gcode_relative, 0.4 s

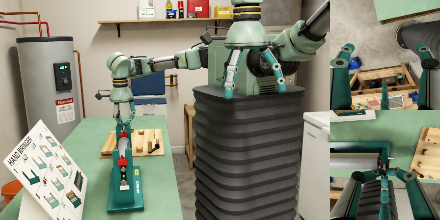R 469 -183 219, 0 0 -100, -71 -71 0, 11, tips 0 -14 146, 11 6 146, -12 6 146. L 317 412 426, 0 0 -100, 0 -100 0, 142, tips 0 82 147, 71 -41 147, -71 -41 147. Base. Camera 747 994 539, -36 -91 -22, -93 37 -3

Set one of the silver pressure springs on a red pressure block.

T1 G91 G1 X0.0 Y0.0 Z0.0 A0.0 B0.0 C0.0 S12.9
T1 M100 (thumb) 0.0 -6.8 2.3
T1 M100 (index) 7.4 3.3 2.8
T1 M100 (middle) -6.5 2.6 2.0
